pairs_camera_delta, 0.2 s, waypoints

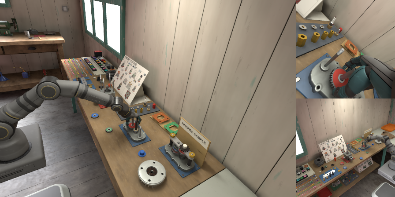R -95 159 1046, -9 84 53, 86 -20 47, 52, tips 13 6 104, 21 71 106, 6 71 106. Base. Camera 726, 8 -86 -51

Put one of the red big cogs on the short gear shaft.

position x=+1 y=-9 z=-5 rotation rx=-0.1 ry=+0.0 rz=+0.0 grip=+4 thumb thumb_x=+0 thumb_y=-2 thumb_z=+0 index index_x=+0 index_y=+3 index_z=+0 middle middle_x=+0 middle_y=+2 middle_z=+0 | base forward=+0 left=+0 turn_left=+0.0
